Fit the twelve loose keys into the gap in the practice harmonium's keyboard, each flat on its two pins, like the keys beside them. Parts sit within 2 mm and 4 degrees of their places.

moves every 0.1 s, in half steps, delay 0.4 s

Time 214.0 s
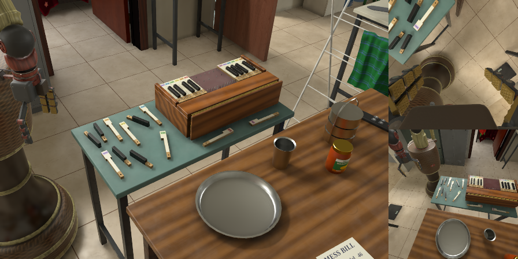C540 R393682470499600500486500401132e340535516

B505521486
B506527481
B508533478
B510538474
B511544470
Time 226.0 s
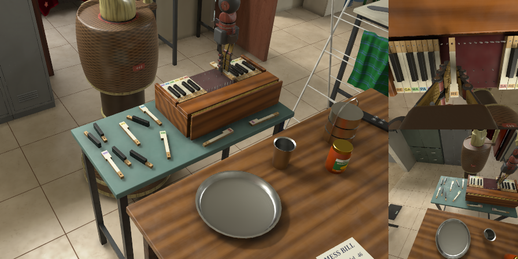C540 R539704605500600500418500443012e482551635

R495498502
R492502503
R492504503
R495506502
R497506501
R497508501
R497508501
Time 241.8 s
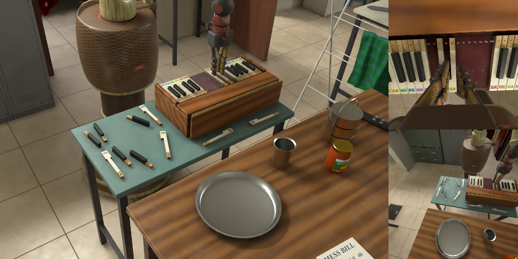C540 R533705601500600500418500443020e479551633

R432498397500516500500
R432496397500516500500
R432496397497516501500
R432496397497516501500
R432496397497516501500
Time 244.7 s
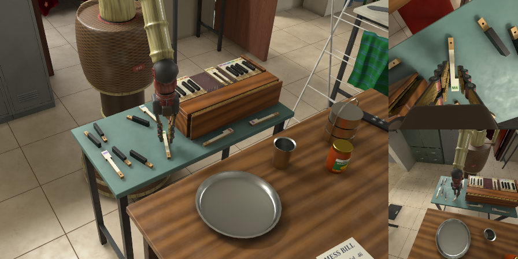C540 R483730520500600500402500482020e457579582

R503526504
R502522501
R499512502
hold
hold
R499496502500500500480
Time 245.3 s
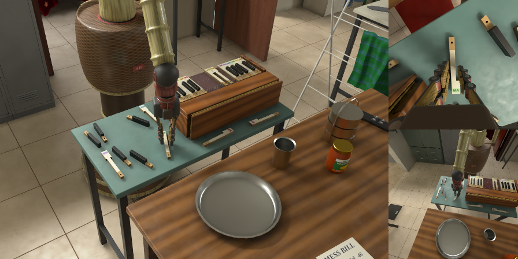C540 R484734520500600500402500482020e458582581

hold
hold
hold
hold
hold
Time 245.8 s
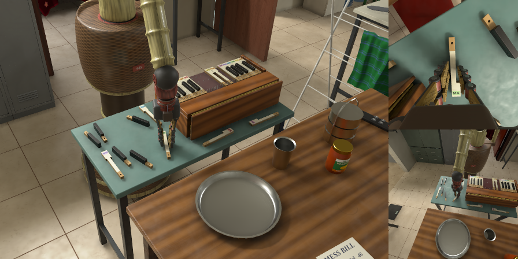C540 R484736520500600500402500482020e458584581

hold
hold
hold
hold
R501482503
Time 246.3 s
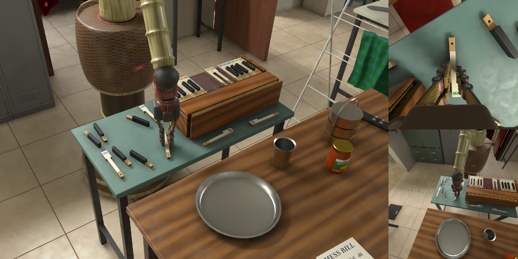C540 R484736520500600500402500482012e458584581

R501460503
R499426502
R497400505
R501384507500498500500
R509384518
R528402546502494501500
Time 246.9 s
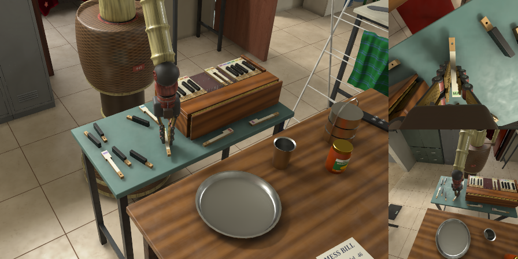C540 R484731520500600500402500482011e457581582

R545428578502488501500
R557460602502484501500
R563484612502482501500
R565498613502482501500
R565498613503482499500
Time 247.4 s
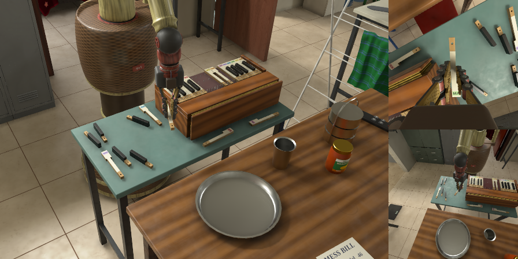C540 R488704526500600499402500479011e455562594

R563498612501482498500
R563498612501484498500
R562498614503484499500
R563498612503482499500
R564498610503482499500
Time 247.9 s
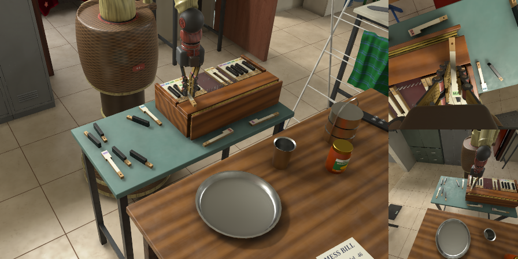C540 R505701556499600499407499463011e462553610

R562498610503484499500
R553500596502486496500
R542506579504488497500
R522518548503492499500
R509526518
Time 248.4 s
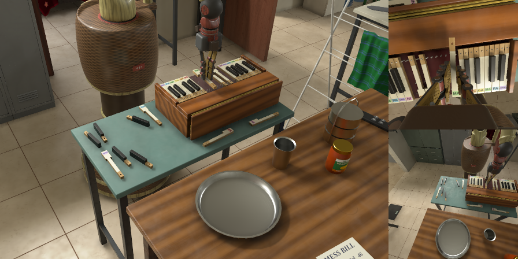C540 R524701588499600499415498448011e472549629

R499520502
hold
R497496501
hold
hold
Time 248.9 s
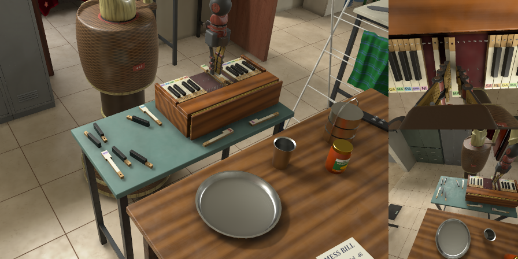C540 R530705599499600500418499443011e477550633

hold
R496496498
R495496497
hold
hold
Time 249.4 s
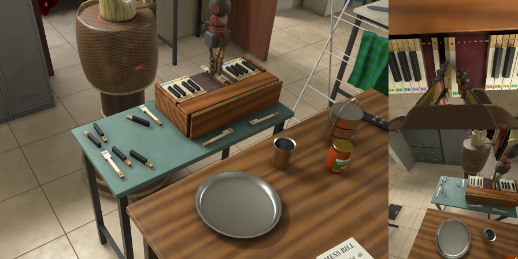C540 R530706599500600500418500443011e477551632

hold
R497498501
R497500501
R497502501
R499506502
R499508502
R497508501
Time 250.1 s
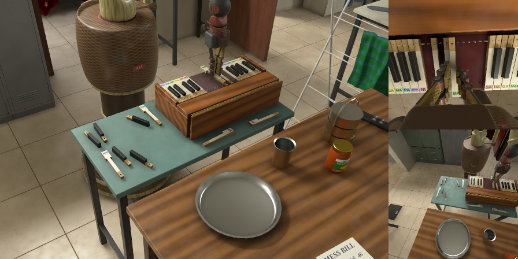C540 R530706599500600500418500443011e477551632

R496506498
R497506501
R497506501
R497508501
R497508501
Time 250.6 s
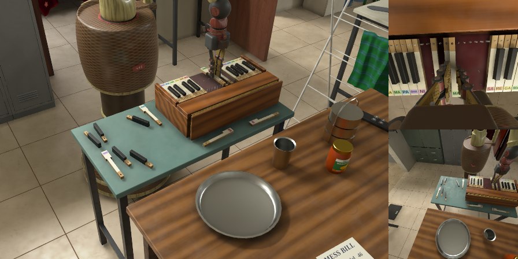C540 R530708599500600500418500443011e478552632

R497496501
hold
hold
hold
hold
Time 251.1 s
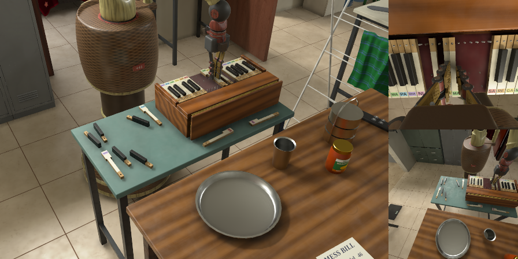C540 R530710599500600500418500443011e479554631

hold
R497498501500500500510
R497498501500500500505
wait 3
R498498499
hold
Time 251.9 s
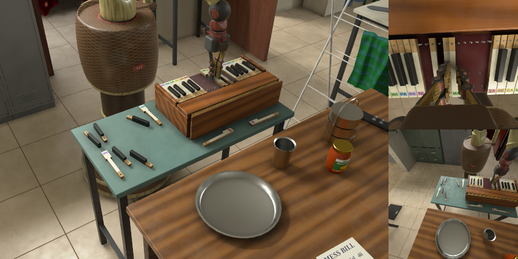C540 R530710599500600500418500443011e479554631

hold
R497498501
hold
hold
R497480501500500500503
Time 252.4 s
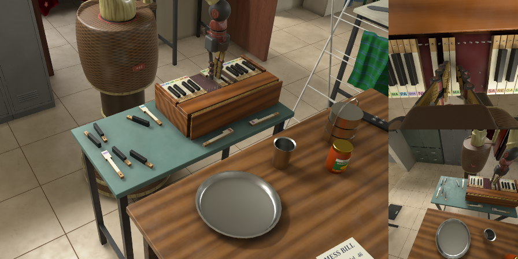C540 R530710599500600500418500443016e479554631

R494464499
R483458493
R465468484
R436480466
R407492449500498500500
R387498440
R383498439500498500500
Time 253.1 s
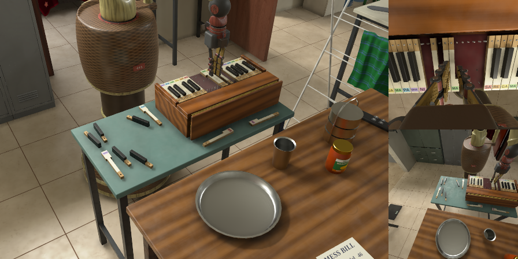C540 R529705598500600500418500443017e476550632

R382498440
R383496439497498501500
R383498439
R383498439
R390502442498498504500
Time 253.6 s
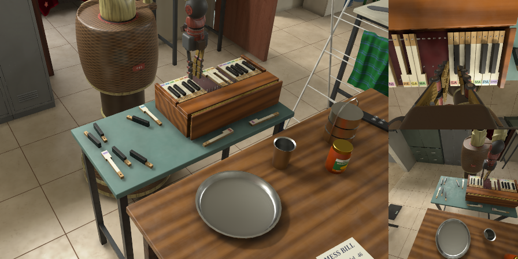C540 R505703585501600501419501442019e463546626

R403512449
R435546466
R467580485
R491602495
R498604499
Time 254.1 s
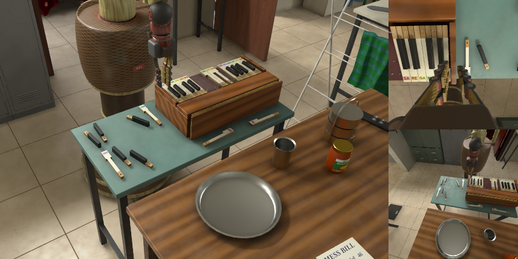C540 R475703569501600500420501441019e447544619

R501580503
R500548504
R499520502
hold
hold
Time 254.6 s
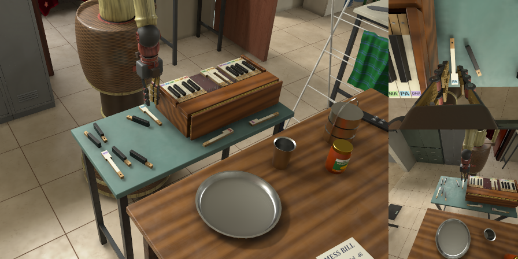C540 R466723564500600501420500440019e449558603

hold
hold
hold
R499508502
R496518503
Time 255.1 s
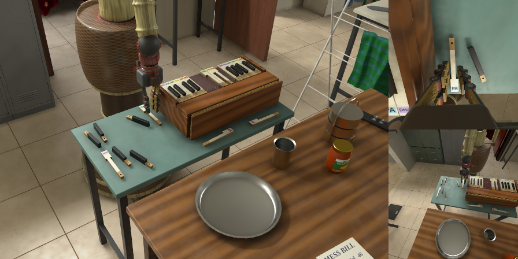C540 R466730564500600500420500440019e450563600

R496524503
R496524503
R499514502
R499502502
hold
R498496504500498500481
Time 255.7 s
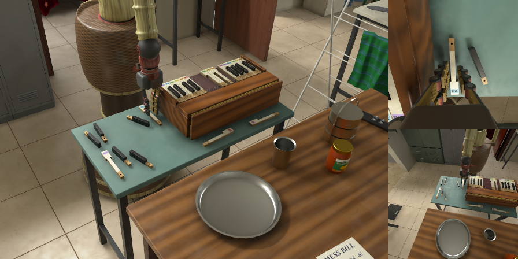C540 R466734564500600500420500440019e451566598

R499498502
hold
hold
hold
hold
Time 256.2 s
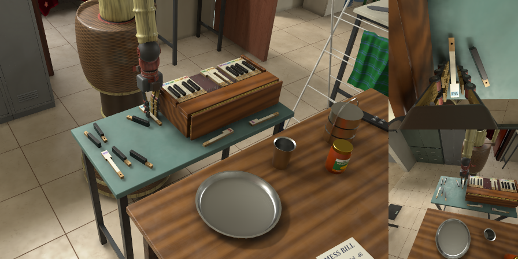C540 R466736565500600500420500440019e452567597

hold
hold
hold
hold
R499484502
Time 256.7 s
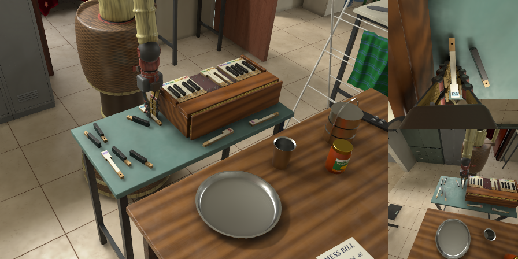C540 R466736565500600500420500440012e452568597

R499466502
R499434502
R499406502
R500390500
R503392504
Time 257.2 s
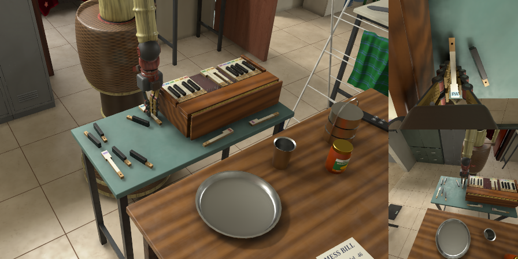C540 R466734565500600500420500440011e451567597

R520402513
R543420525503502499500
R573450538
R596478550502502501500
R608494557
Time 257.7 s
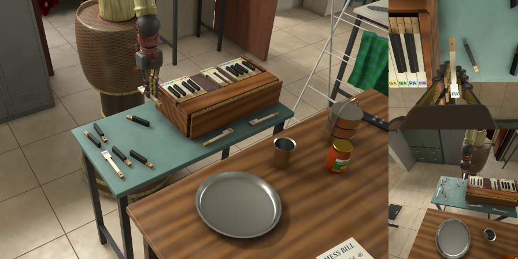C540 R467710565500600499420499440012e446550611

R610498558501502498500
R607498559
R607496559502502496500
R607496559
R604498557502502496500
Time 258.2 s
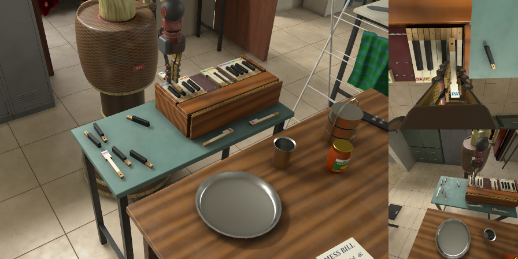C540 R489701576498600499419498441011e453544623

R588502548
R569506536
R538518522
R513524509
R499516502
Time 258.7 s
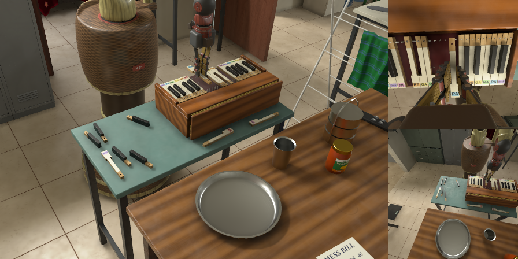C540 R517701591499600499418499442011e467546630

hold
R497498501500502500500
hold
hold
hold
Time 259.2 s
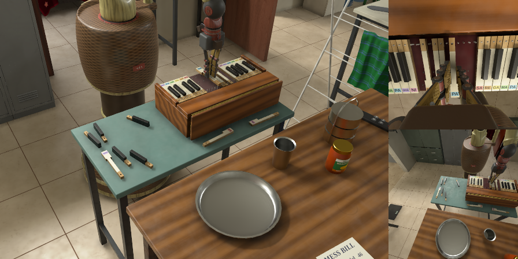C540 R525706595500600500418500442011e474550630

R497498501
R497500501
R497504501
R497506501
R497508501
R498506499
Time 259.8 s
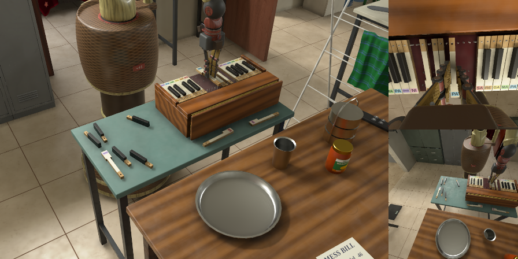C540 R525706595500600500418500443011e474551630

R498506499
R497506501
R497508501
R497508501
R497508501
